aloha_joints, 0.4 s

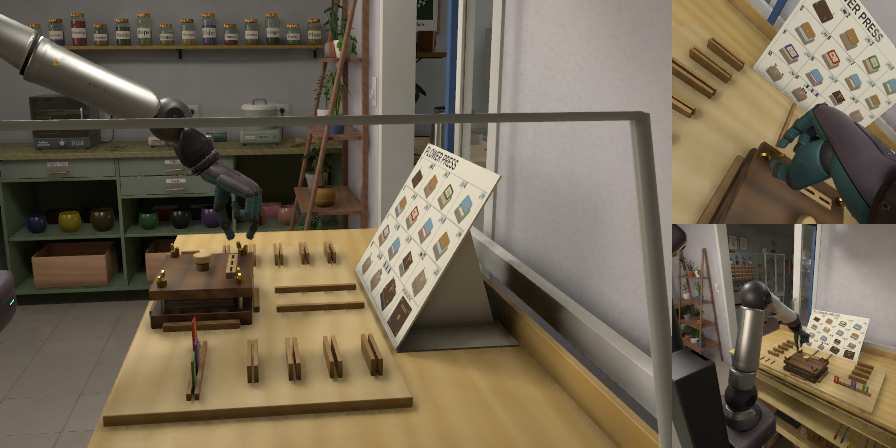R joints 2 16 14 101 -19 28 22, 573 84 123, 0 -1 -100, 100 3 0, 10, tips 15 29 124, 15 64 126, 7 44 74, -10 40 66, -21 39 59. Torso joints 636. Base. Camera 615 -1172 427, 10 97 -23, 99 -11 -1
[0.036, 0.273, 0.237, 1.771, -0.334, 0.487, 0.387, 0.10, 0.015, 0.029, 0.124, 0.015, 0.064, 0.126, 0.007, 0.044, 0.074, -0.010, 0.040, 0.066, -0.021, 0.039, 0.059, 0.636, 0.000, 0.000, 0.000]

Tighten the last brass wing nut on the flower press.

[0.031, 0.280, 0.230, 1.777, -0.343, 0.470, 0.401, 0.04, 0.015, 0.032, 0.123, 0.016, 0.060, 0.124, 0.007, 0.044, 0.074, -0.010, 0.040, 0.066, -0.021, 0.039, 0.059, 0.635, 0.000, 0.000, 0.000]
